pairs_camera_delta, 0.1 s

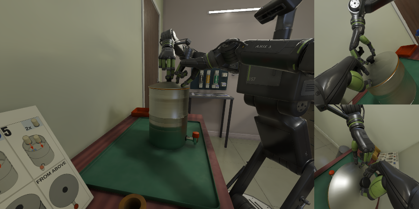R 62 -137 670, -2 97 23, -7 23 -97, 35, tips 14 21 124, 24 71 125, 6 71 125, -10 40 66, -21 39 60. L 102 -96 615, -43 77 47, 71 61 -35, 4, tips 14 -32 124, 16 -60 125, 6 -44 75, -10 -40 66, -22 -39 60. Base. Camera 359, 1 -97 -23

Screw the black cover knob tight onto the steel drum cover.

R: position x=+0 y=+1 z=+0 rotation rx=+0.0 ry=+0.7 rz=+0.2 grip=-19 thumb thumb_x=+2 thumb_y=+19 thumb_z=-4 index index_x=-1 index_y=-5 index_z=-1 middle middle_x=+0 middle_y=-5 middle_z=-2 ring ring_x=+0 ring_y=+0 ring_z=-3 little little_x=+1 little_y=+0 little_z=-3 | L: position x=+0 y=+4 z=+1 rotation rx=-0.1 ry=+0.0 rz=-0.1 grip=+7 thumb thumb_x=+0 thumb_y=+6 thumb_z=+2 index index_x=+0 index_y=+0 index_z=+0 middle middle_x=+0 middle_y=+0 middle_z=+0 ring ring_x=+0 ring_y=+0 ring_z=+0 little little_x=+0 little_y=+0 little_z=+0 | base forward=+0 left=+0 turn_left=+0.0
